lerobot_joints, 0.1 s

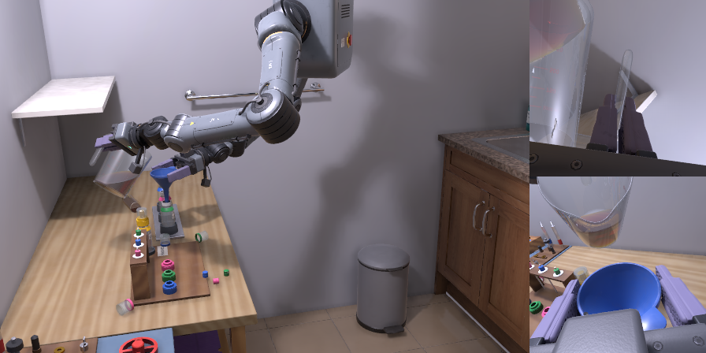R joints 23 9 -75 79 11 -2 26, 438 216 206, 52 84 -17, 85 -53 1, 88. L joints -30 56 4 118 6 -13 9, 514 404 345, 97 -11 -23, 24 71 66, 9. Torso joints 657. Base. Camera -384 1643 717, 31 -90 -31, -95 -31 -3
{"right_j1.pos": 22.6, "right_j2.pos": 9.2, "right_j3.pos": -75.3, "right_j4.pos": 79.3, "right_j5.pos": 10.5, "right_j6.pos": -2.0, "right_j7.pos": 26.2, "right_grip.pos": 93, "left_j1.pos": -29.8, "left_j2.pos": 55.7, "left_j3.pos": 3.6, "left_j4.pos": 117.7, "left_j5.pos": 6.3, "left_j6.pos": -13.2, "left_j7.pos": 8.7, "left_grip.pos": 10, "t1.pos": 657.4, "forward.pos": 0.0, "left.pos": 0.0, "turn_left.pos": 0.0}

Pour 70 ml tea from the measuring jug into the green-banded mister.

{"right_j1.pos": 21.9, "right_j2.pos": 7.6, "right_j3.pos": -75.4, "right_j4.pos": 74.4, "right_j5.pos": 11.1, "right_j6.pos": 1.6, "right_j7.pos": 25.9, "right_grip.pos": 90, "left_j1.pos": -29.8, "left_j2.pos": 55.7, "left_j3.pos": 3.7, "left_j4.pos": 117.8, "left_j5.pos": 6.2, "left_j6.pos": -13.1, "left_j7.pos": 9.0, "left_grip.pos": 0, "t1.pos": 657.6, "forward.pos": -0.2, "left.pos": -0.2, "turn_left.pos": 0.0}
